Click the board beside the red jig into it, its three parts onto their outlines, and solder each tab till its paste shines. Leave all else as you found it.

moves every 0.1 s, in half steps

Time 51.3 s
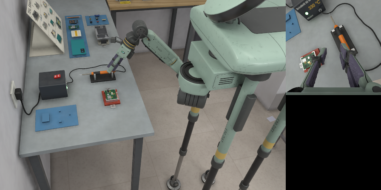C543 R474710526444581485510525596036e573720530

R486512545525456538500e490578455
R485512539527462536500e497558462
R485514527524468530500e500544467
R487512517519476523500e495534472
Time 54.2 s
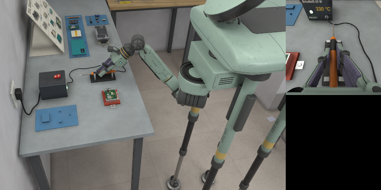C543 R461721531427566481475500597015e568741516

hold
hold
hold
R500480500
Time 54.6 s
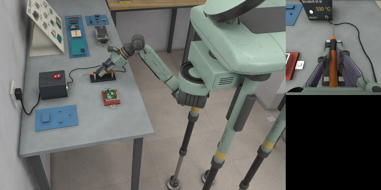C543 R461721531427566481475500597015e568741516

R502460498502498500500
R510452490516490497500
R519456480531480494500
R529456470543470492500
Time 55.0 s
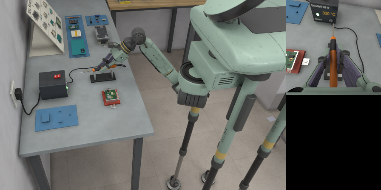C543 R463711528430570485466486593015e568734522

R535456461551462488500
R539458456552458486500
R542458453552454486500e527404548
R542462453550452484500e539388548
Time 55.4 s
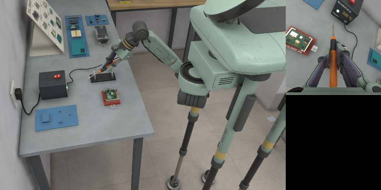C543 R472703519441580494438460568015e571719531

R544468453550452483500e536384540
R542474453547450479500e514402530
R541478456543450478500e504414524
R534486463537452479500e499422516
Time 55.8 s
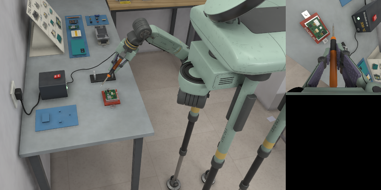C543 R480697509454589504415455526015e575698537

R529496468535456479500e498432513
R520504476527464483500e501444508
R513508485520472488500e503464504
R507512493511482492500
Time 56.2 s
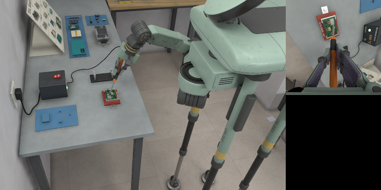C543 R484698505462592510407462496015e575686539

R504512497505490495500
hold
R500502500
hold
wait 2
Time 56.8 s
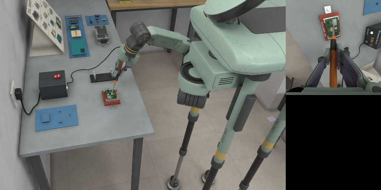C543 R484700505463592510407464493015e575686539

R500506500502500500500
R502512500
R502514500502500500500
R500512500
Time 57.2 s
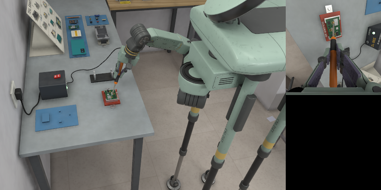C543 R485702505464592511407464493015e575687539

hold
hold
hold
hold
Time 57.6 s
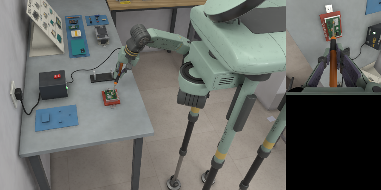C543 R485702505463592511407464493015e576688539

hold
hold
hold
hold
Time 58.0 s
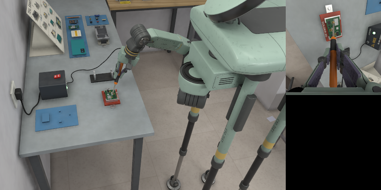C543 R485702505464592511407464493015e576688539

hold
hold
hold
hold
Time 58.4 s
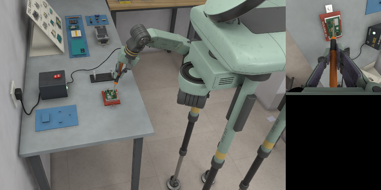C543 R485702505464592511407464493015e576688539

hold
hold
hold
hold
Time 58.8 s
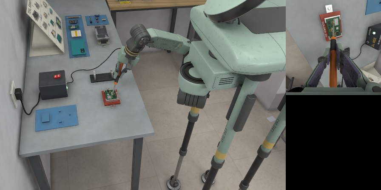C543 R485702505464592511407464493015e576688539

hold
hold
hold
hold
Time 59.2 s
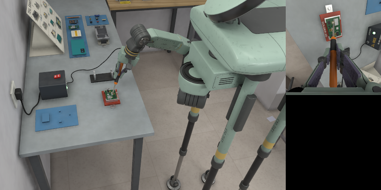C543 R485702505464592511407464493015e576688539

hold
R500494498
R500484500
R501482508e496496501
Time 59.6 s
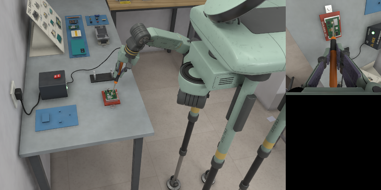C543 R485700505464592512407464493015e575686539

R505488517e498514498
R509498525e503524495
R507502527e503530495
R506508521e497536494
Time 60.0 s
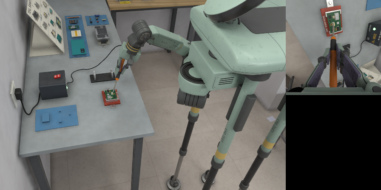C543 R486700510463592511407464493015e576691539

R504512511e495532495
R503514506502500498500e493526497
R500512502e496514499
R500508498e500504500
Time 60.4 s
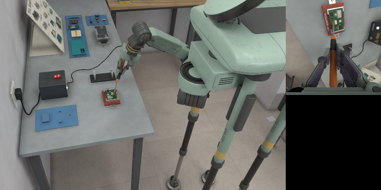C543 R486702511464593512407465493015e575696538

hold
hold
hold
hold
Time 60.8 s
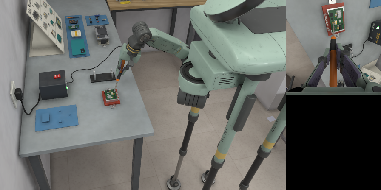C543 R487702511464593512407465493015e575696538

hold
hold
hold
hold
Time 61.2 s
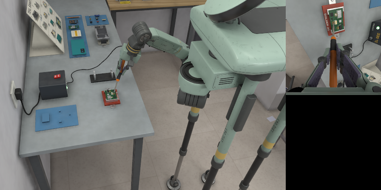C543 R487702511464593512407465493015e575696538

hold
hold
hold
hold
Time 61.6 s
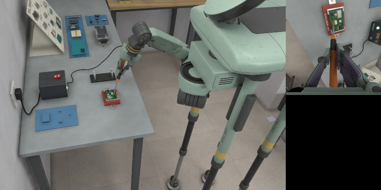C543 R487702511464593512407465493015e575696538

hold
hold
hold
hold
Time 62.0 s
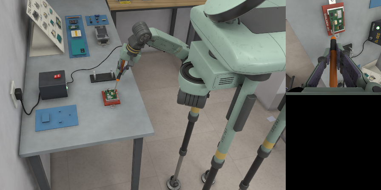C543 R487702511464593512407465493015e575696538

hold
hold
hold
hold
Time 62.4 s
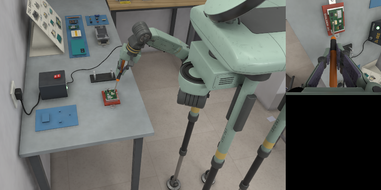C543 R487702511464593512407465493015e575696538

R500492500e507486503
R498484500e507472505
R493482505e503474506
R486490511e499484504
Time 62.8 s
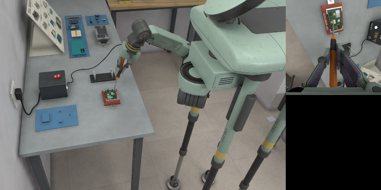C543 R486700512464593512407465493015e576692539

R479496516e501480504
R479502518e498484502
R483506515
R490512510
